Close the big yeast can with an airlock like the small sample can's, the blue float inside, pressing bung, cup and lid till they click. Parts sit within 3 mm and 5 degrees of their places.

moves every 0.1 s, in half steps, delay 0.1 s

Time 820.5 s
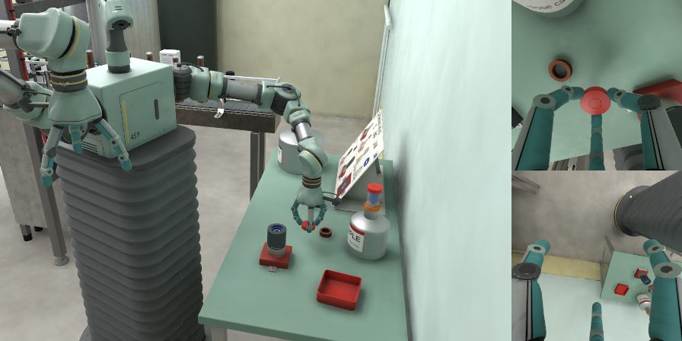C528 R415601448500600500554500584142t500418647i571541647m429541647e346547466 L543712569501600499494500400041t500526646i525485646m474485646e522625634

L504440634
L504440634
L504440634
L502442635
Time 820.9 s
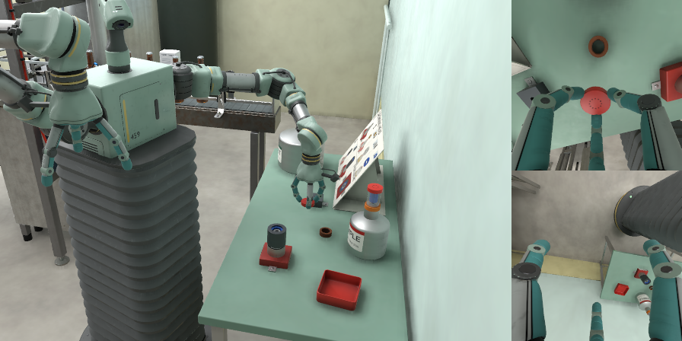C528 R415601448500600500554500584142t500418647i571541647m429541647e346547466 L544704588501600499495499400041t500526646i525485646m474485646e519620649

L502442635
L504442634
L504440632
L504440632
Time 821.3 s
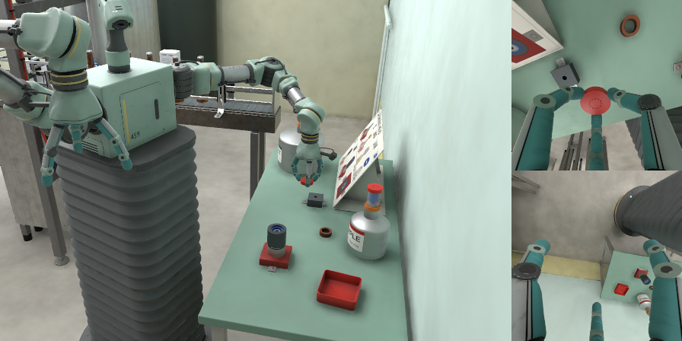C528 R415601448500600500554500584142t500418647i571541647m429541647e346547466 L545695609501600499495499400041t500526646i525485646m474485646e510614667

L504440632
L504440632
L504440632
L504440632
